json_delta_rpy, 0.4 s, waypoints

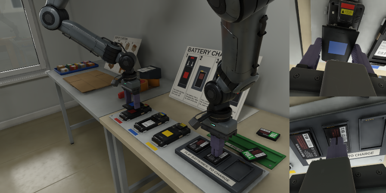R 253 -288 44, 2 0 -100, 18 -98 0, 2. L 150 172 57, 0 0 -100, 17 -98 0, 66. Base. Camera -158 -709 489, 36 85 -40, 90 -42 -8

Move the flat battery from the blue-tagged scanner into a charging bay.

{"right": {"position": {"x": -0.1, "y": -0.1, "z": 4.6}, "grip": 0.68}, "left": {"position": {"x": -0.1, "y": 0.0, "z": 0.0}, "grip": 0.60}, "base": {"forward": 0.0, "left": 0.1, "turn_left": 0.0}}
